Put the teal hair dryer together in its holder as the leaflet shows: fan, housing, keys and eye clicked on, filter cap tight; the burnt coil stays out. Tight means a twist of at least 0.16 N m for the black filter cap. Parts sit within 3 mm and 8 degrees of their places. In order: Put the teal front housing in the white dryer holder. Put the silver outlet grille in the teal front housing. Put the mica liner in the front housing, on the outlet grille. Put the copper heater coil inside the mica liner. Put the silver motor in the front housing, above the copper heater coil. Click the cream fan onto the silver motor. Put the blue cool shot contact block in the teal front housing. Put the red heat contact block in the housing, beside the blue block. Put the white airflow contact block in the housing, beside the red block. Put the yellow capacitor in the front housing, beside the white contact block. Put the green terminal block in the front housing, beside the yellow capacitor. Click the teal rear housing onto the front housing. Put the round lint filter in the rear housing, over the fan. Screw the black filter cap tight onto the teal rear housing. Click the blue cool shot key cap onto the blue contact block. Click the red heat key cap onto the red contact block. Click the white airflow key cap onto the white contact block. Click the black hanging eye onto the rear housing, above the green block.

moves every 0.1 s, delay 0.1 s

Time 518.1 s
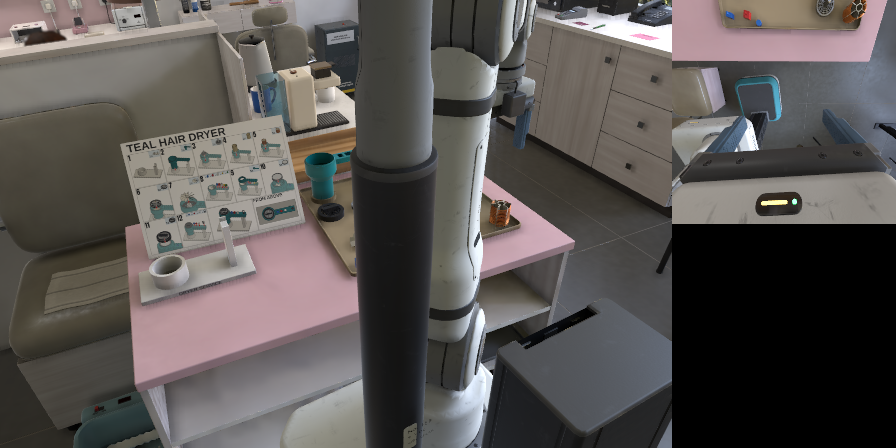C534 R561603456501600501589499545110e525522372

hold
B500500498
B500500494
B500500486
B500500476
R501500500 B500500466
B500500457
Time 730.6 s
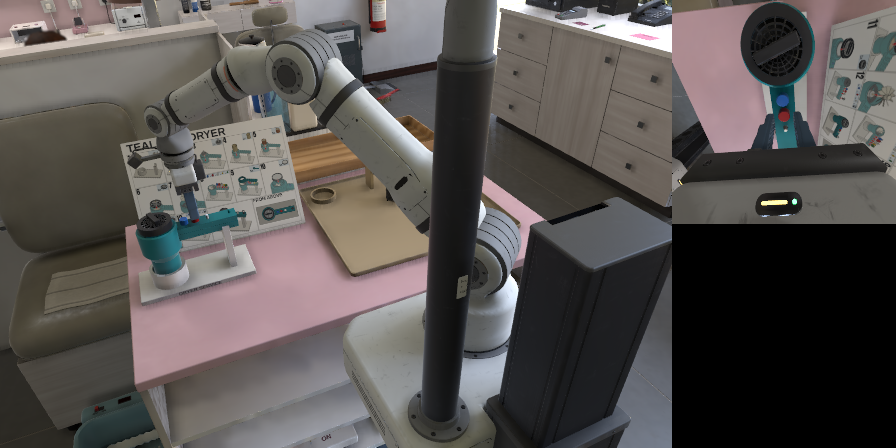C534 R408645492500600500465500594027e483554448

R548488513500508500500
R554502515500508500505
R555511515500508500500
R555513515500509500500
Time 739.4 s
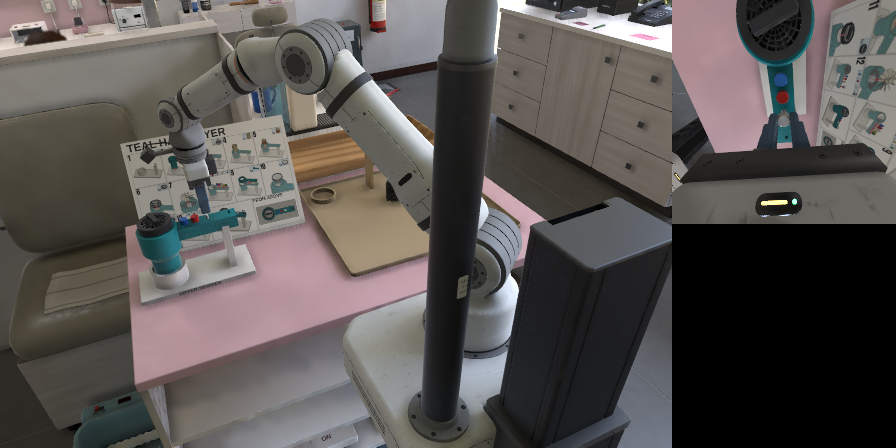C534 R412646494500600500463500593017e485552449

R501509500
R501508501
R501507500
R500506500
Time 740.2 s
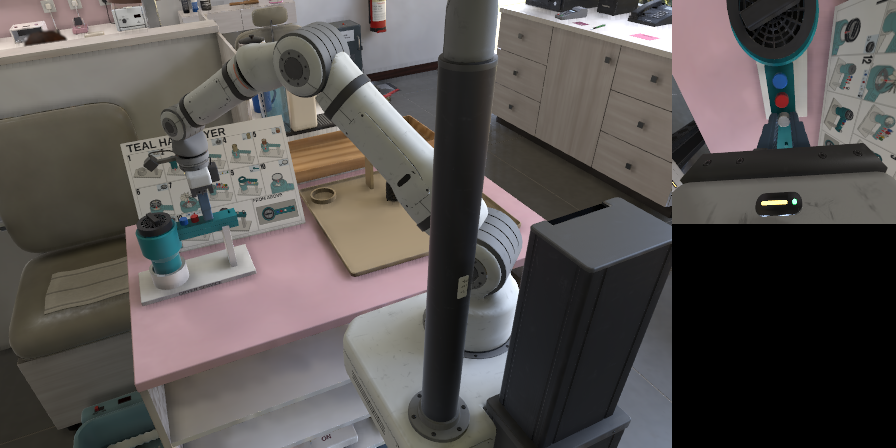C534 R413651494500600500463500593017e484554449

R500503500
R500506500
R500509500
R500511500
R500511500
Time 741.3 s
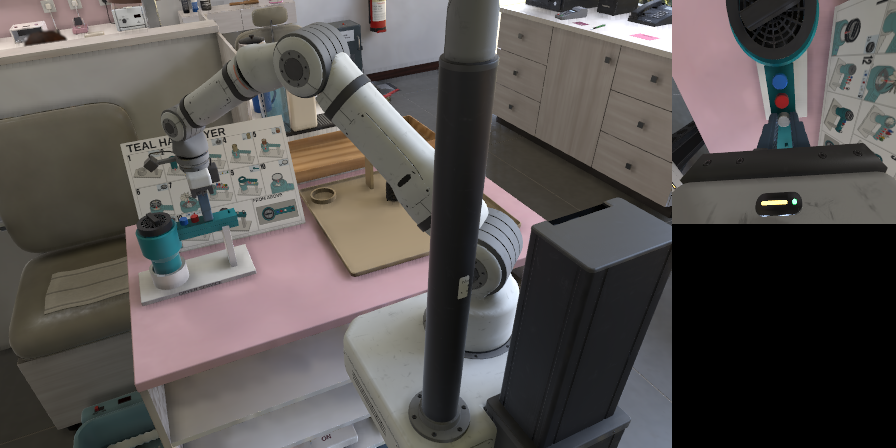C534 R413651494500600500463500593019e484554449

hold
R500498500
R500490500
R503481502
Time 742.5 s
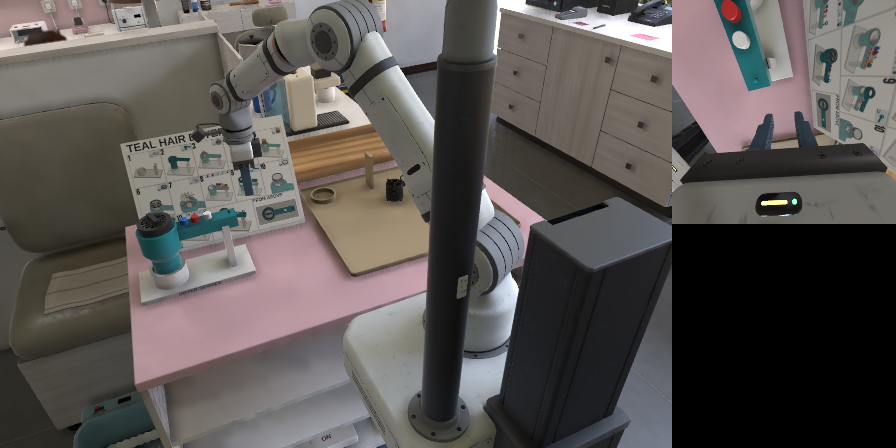C534 R440646514500600500481500598030e501546457

R548507532501508499500
R549507532501509499500
R548506532500509500500
R549507532500509500500
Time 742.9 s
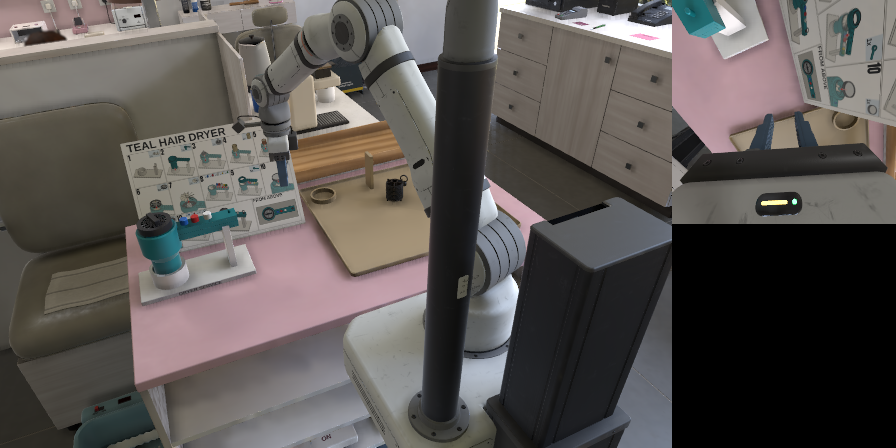C534 R457648527500600500491500600030e507546462

R549507532500508500500
R548507532500508499500
R548507532500508499500
R548507532501509500500
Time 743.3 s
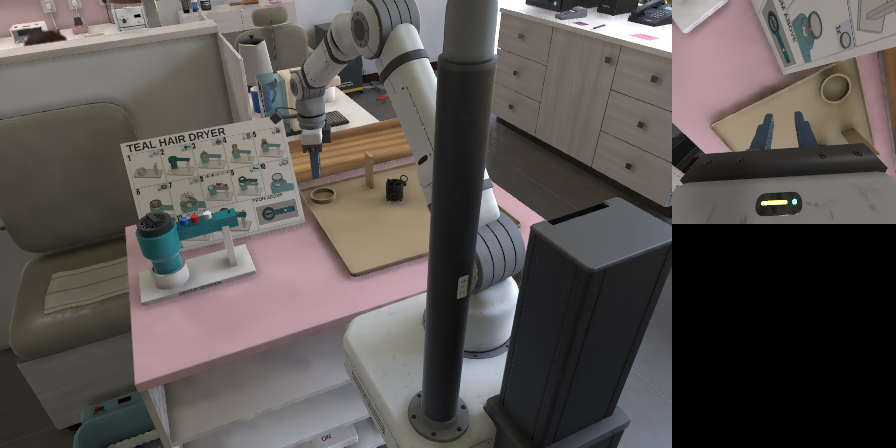C534 R477651541500600499503501600030e515547470

R549507532501509500500
R549507532500508500500
R548507532500508500500
R548507532501509500500
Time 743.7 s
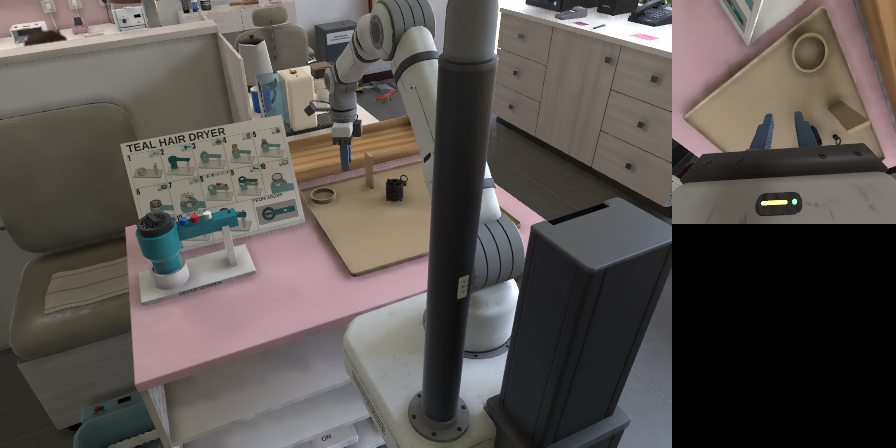C534 R497654555500600500515500599030e523551478

R549507532501509499500
R549507532500508499500
R547511532500508500500
R546515531500509500500
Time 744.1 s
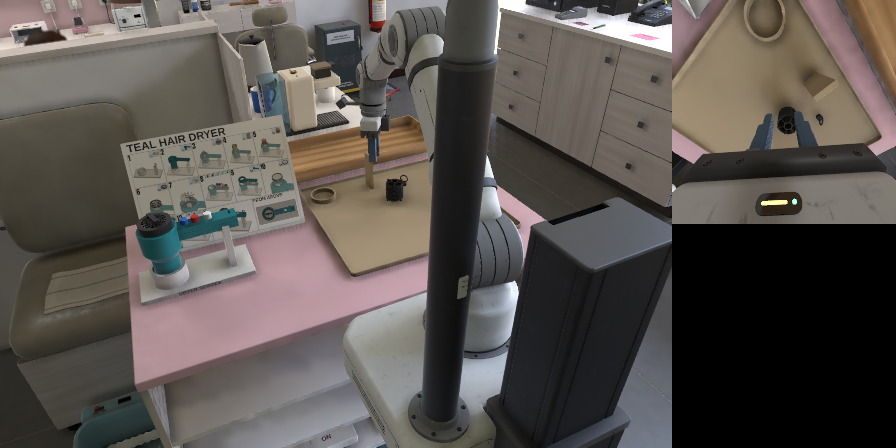C534 R518658571500600500528500596030e534561489

R542522528501508500500
R536528524501507500500
R524529516501505500500
R514525509500503499500
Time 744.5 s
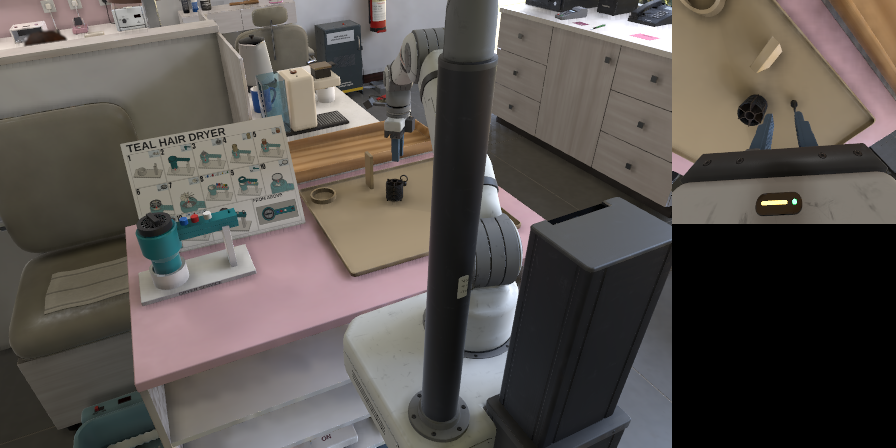C534 R533666581499600500538500593030e540570496

R505517503
R502510501
R500504500
hold
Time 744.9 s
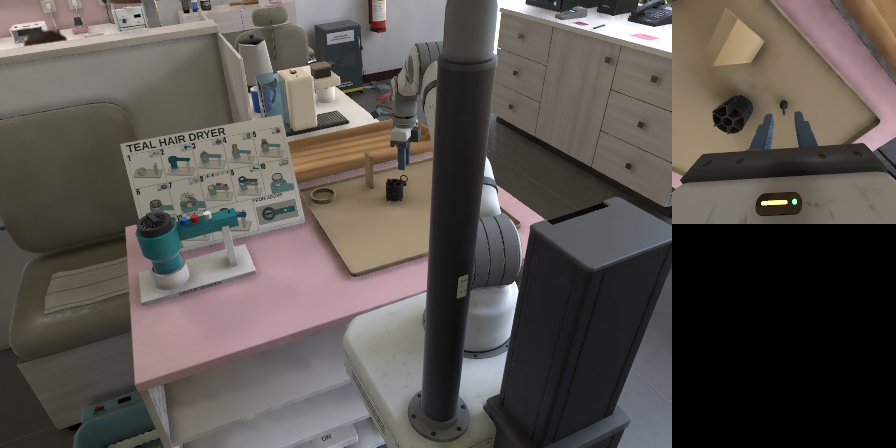C534 R537674584500600500540500591030e541576500

hold
hold
hold
R500509499500499500500
R500519499500497500500
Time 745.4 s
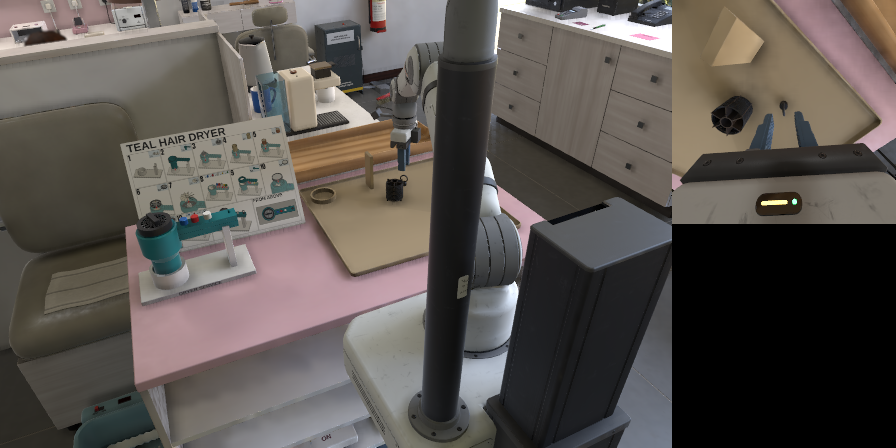C534 R536674584500600500540500592030e541577500

R500529499
R500531500
R500525499
R500515500
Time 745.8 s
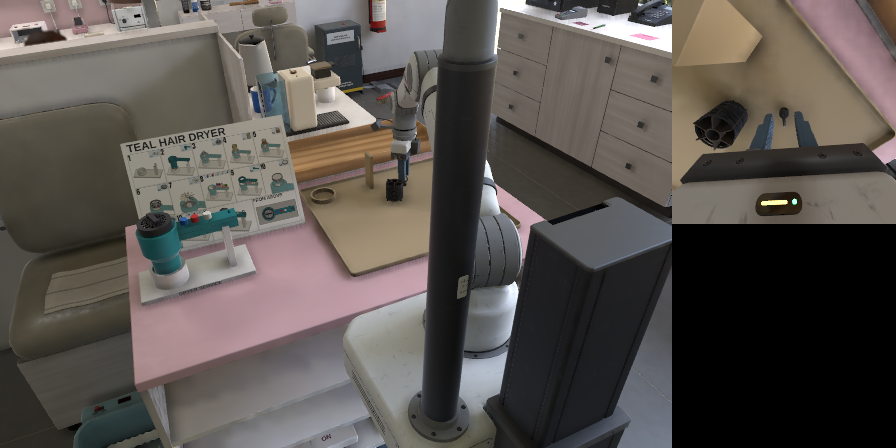C534 R536686584500600500538500593030e541583503

hold
R500501500
hold
R500500500500500500470
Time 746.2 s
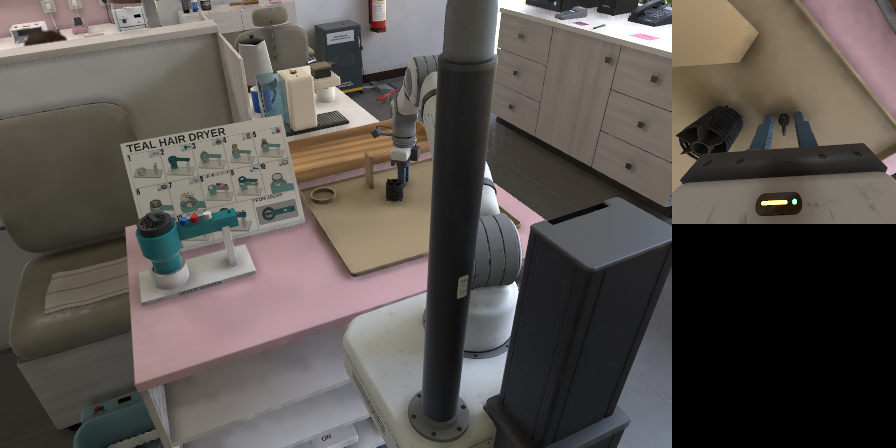C534 R536688584500600500538500593030e541583503

hold
hold
hold
hold
hold
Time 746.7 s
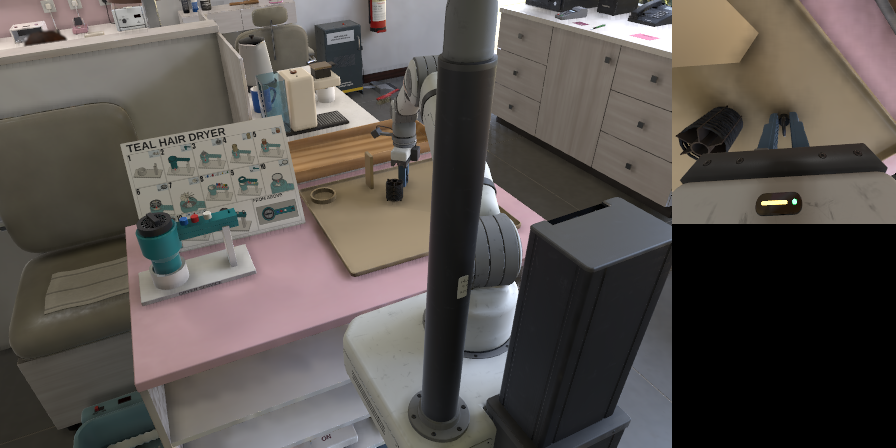C534 R536688584500600500538500593015e541584503

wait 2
R500491499
R498480498500499500500
R491466493500496500500
R481458487500493500500
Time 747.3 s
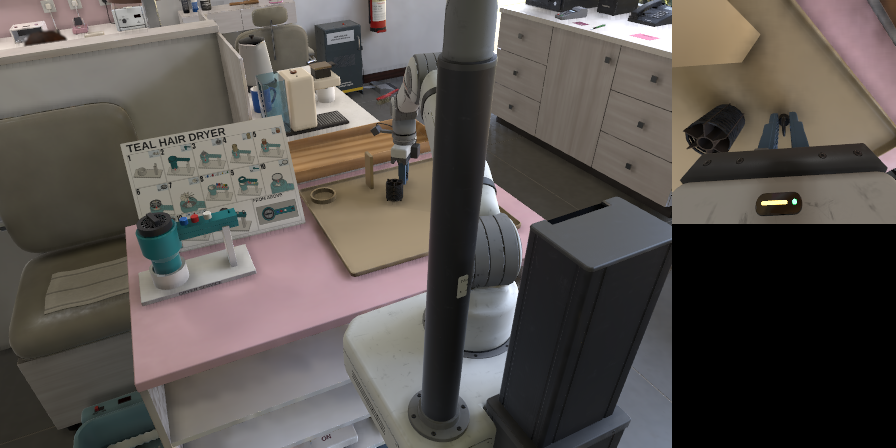C534 R536685584500600500538500593015e541581502

R471459480500492500500
R463466474500491500500
R459475471500491500500
R456480469499491501500
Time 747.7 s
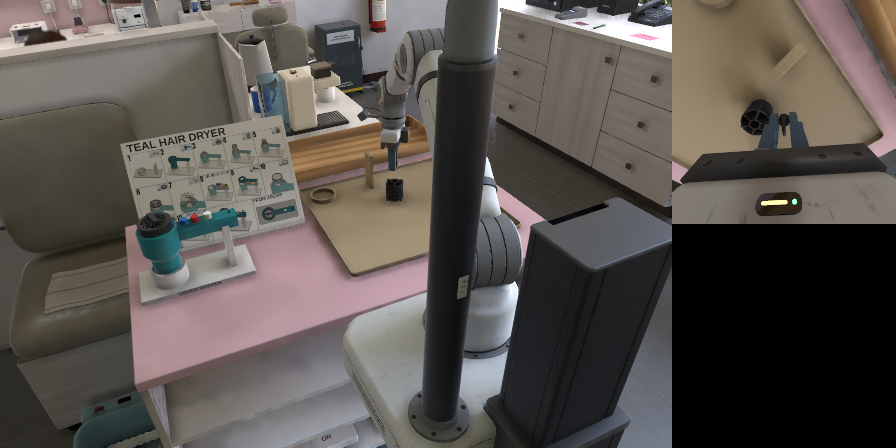C534 R524668574500600501525499597015e534564491

R455484468499492501500
R454487468499492500500
R454489468500492500500
R454490467500491500500
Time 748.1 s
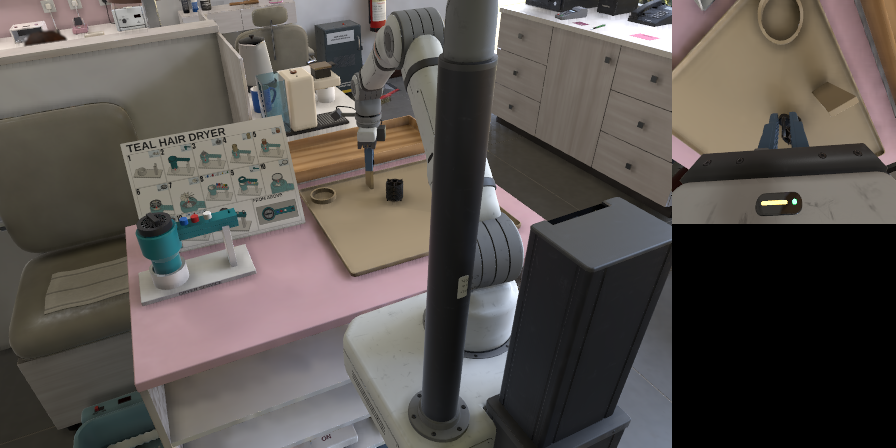C534 R508662562500600500515500599015e528557484

R454489467500491500500
R454489467499492500500
R454489468499492501500
R454489468499491501500
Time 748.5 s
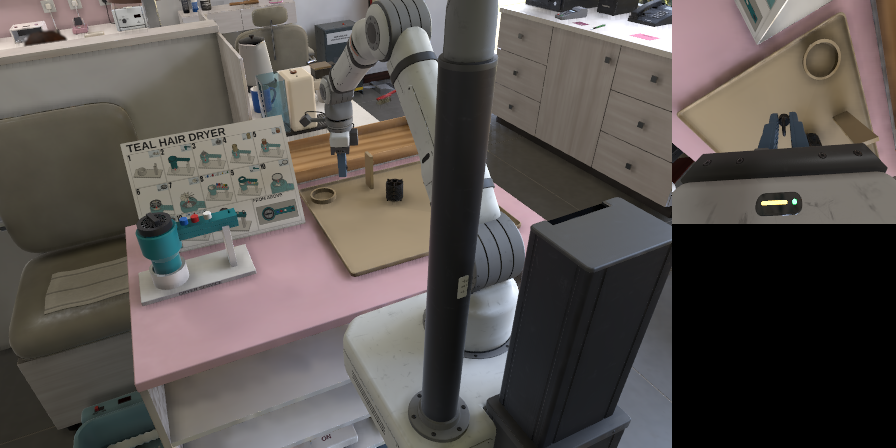C534 R487657546501600500502500600015e518549473

R454489468500491500500
R453490467500492500500
R453490468500492500500
R454489468500491501500
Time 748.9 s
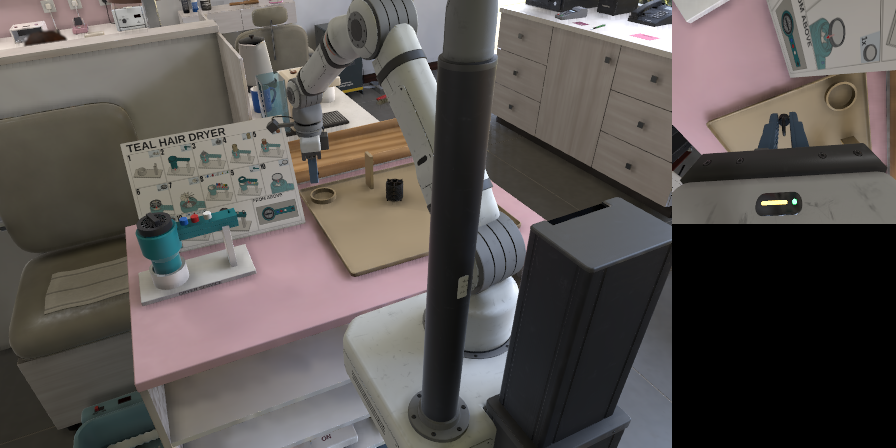C534 R471654534500600500491500600015e512546466

R454489468500491501500
R454489467499492500500
R454490468499492500500
R454490468500491500500
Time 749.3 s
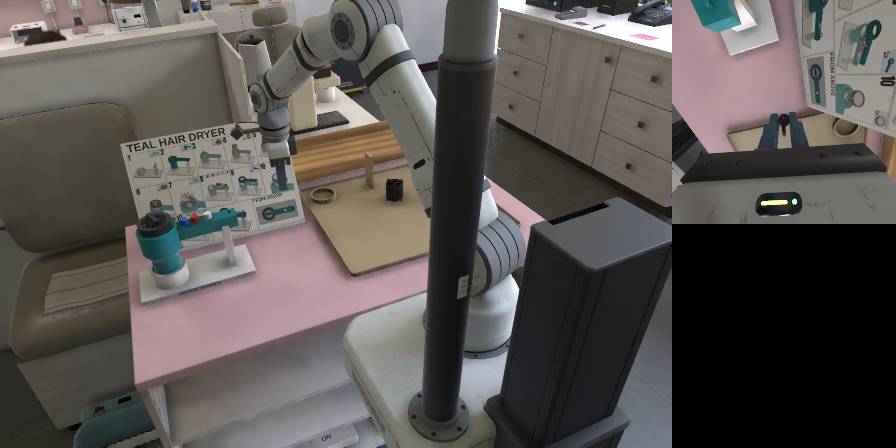C534 R450649518500600500478500597015e503545457

R454490468500491500500
R455490468500492501500
R461492472499494501500
R469494478499496500500
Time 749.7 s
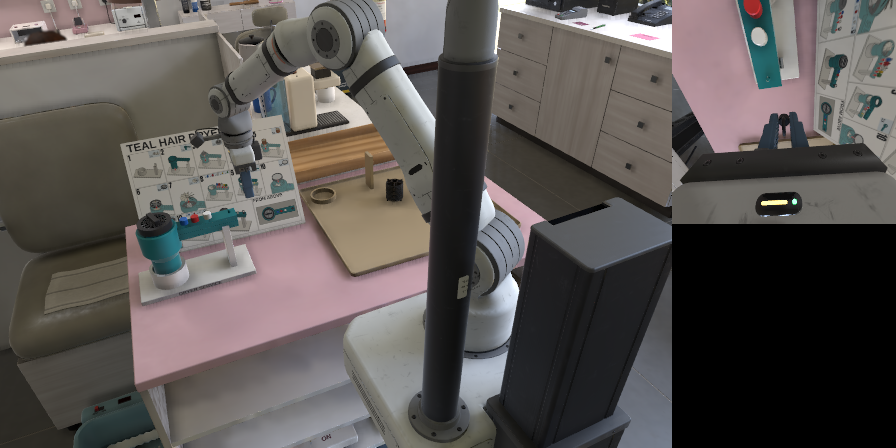C534 R431645504500600500466500594015e496546451

R480499487500498500500
R489505493
R497508498
R500507499
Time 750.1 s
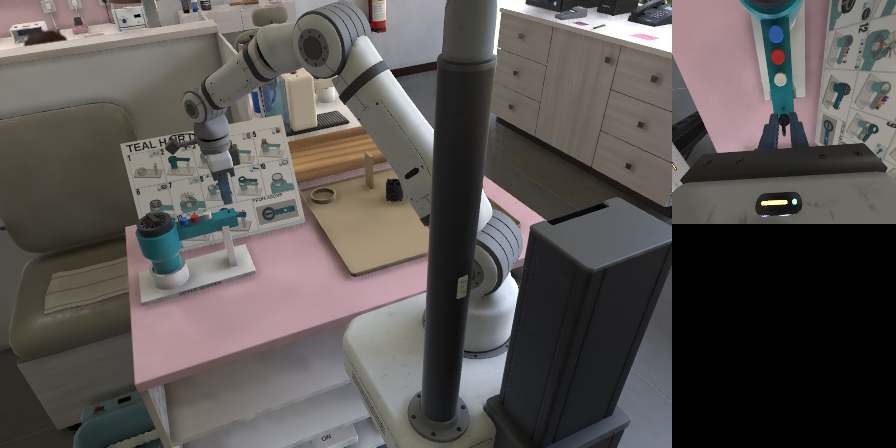C534 R424645499500600500463500593015e493547449

R500504500
R500501500
R500500500
hold
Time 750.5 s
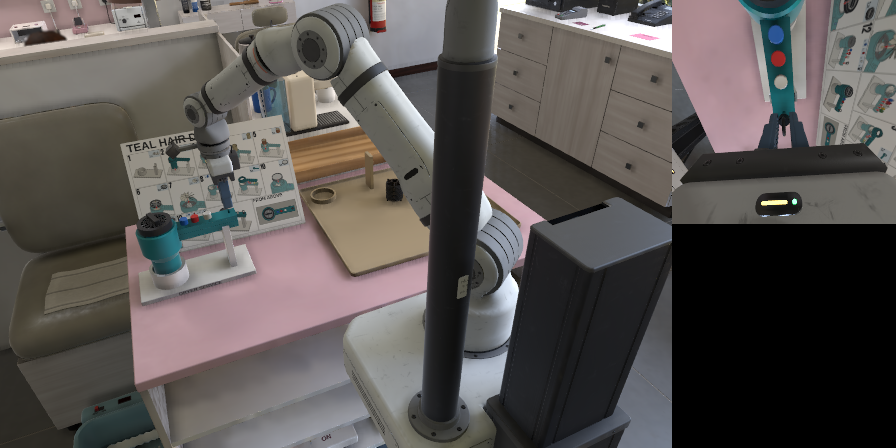C534 R424647498500600500464500593015e492548450

hold
R500503500500499500500
R499506500
R499508500499499499500
R499508500
R500508500500500500500
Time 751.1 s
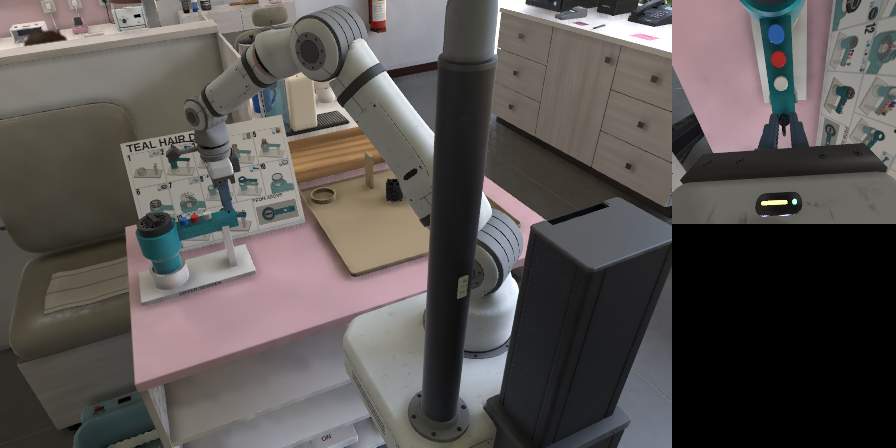C534 R424649498501600499462501593015e491549451

R500507499
R500507500
hold
hold
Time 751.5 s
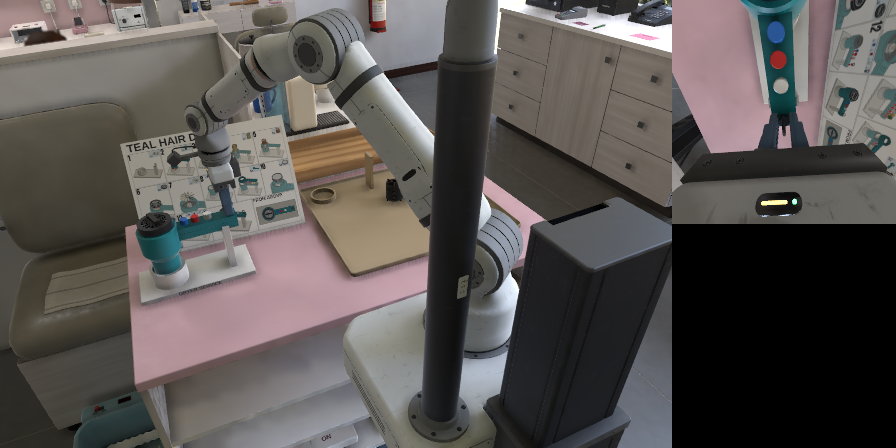C534 R424651498501600500463500593015e490550451

R500504500
R500507500
R500510500
R500512500
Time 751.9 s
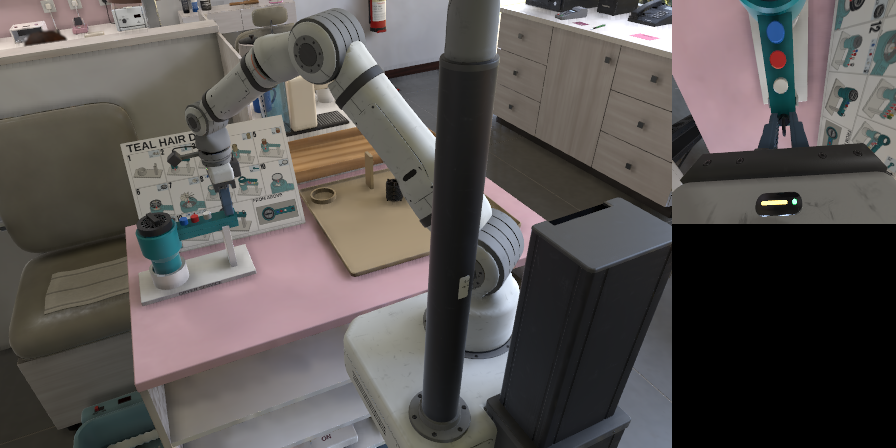C534 R424651498500600500463500593015e490550451

R500512500
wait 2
R500506500
R500501500499500499511
R500500500
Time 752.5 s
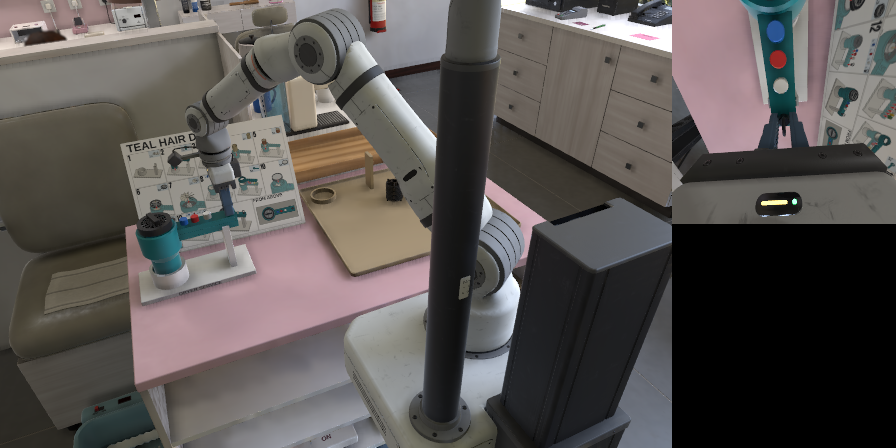C534 R424652498500600500463500593015e490550451

R500500500500500500500
hold
R500498499
R500492500
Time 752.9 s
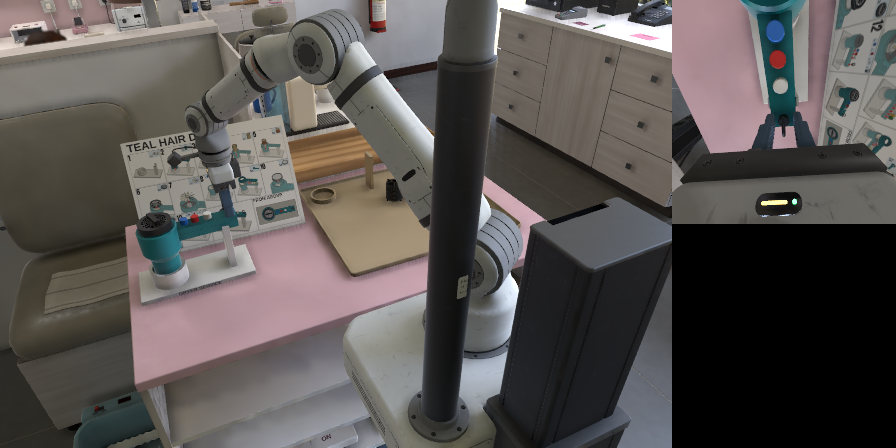C534 R424652498501600500463501593026e490550451

R500483500
R499468500
R496458498
R490456496
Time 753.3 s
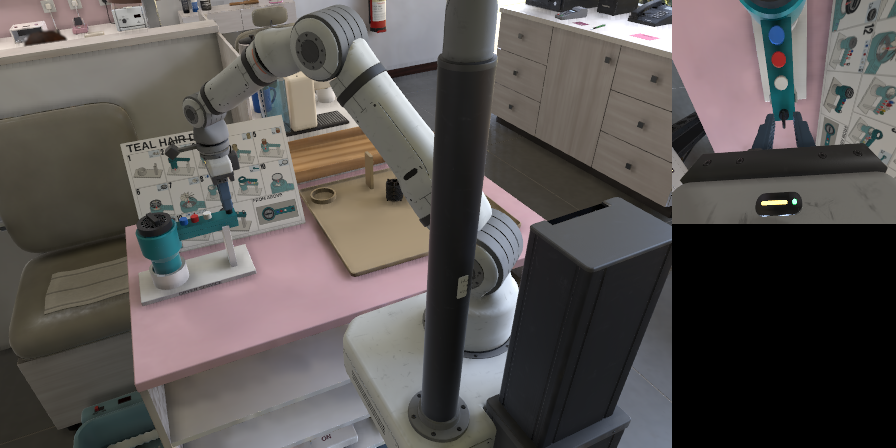C534 R424645498501600500463500593026e492548450

R485460494
R485470495500500500500
R489479497
R494488498500500501500
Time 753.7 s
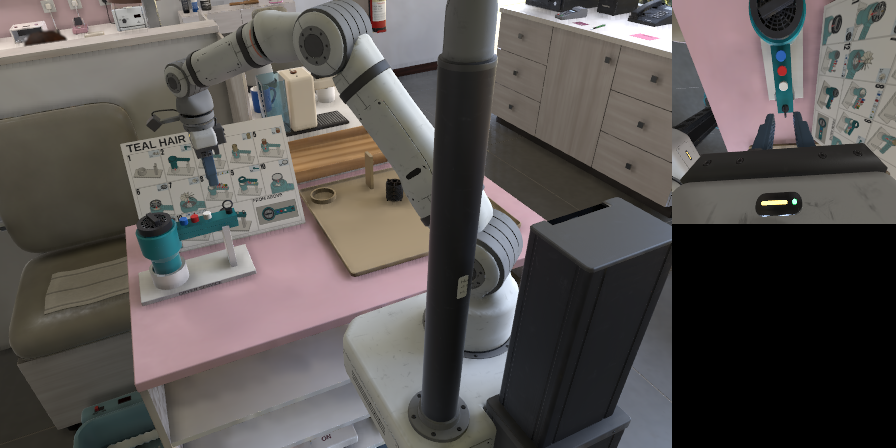C534 R419629496501600500463500593026e493545447

R496493498
R498496499
hold
hold
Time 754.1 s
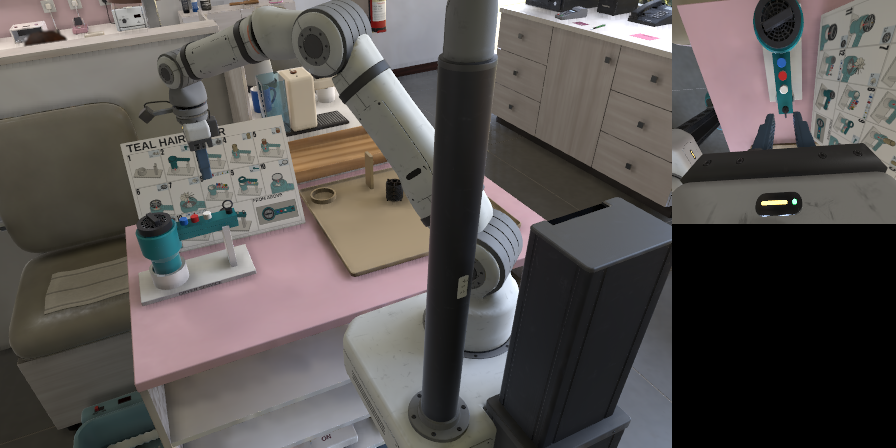C534 R417625495500600500463500593026e493545446

hold
hold
hold
hold
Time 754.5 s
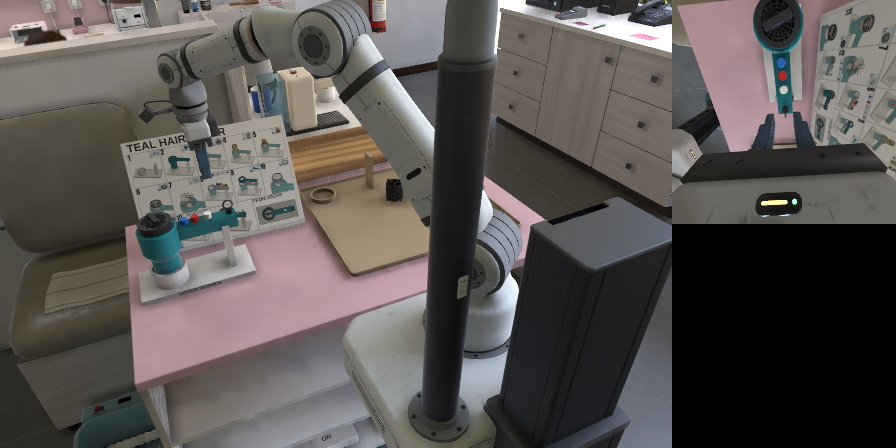C534 R417625496500600500463500593026e493545446

hold
hold
hold
hold
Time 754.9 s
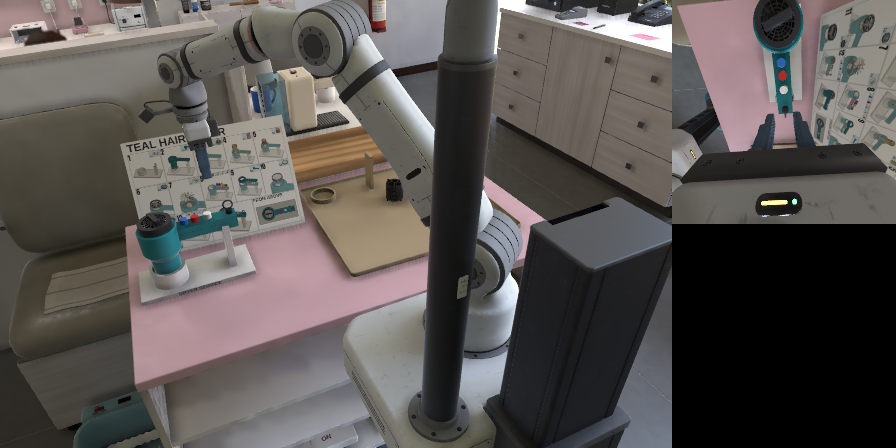C534 R417625496500600500463500593026e493545446

done
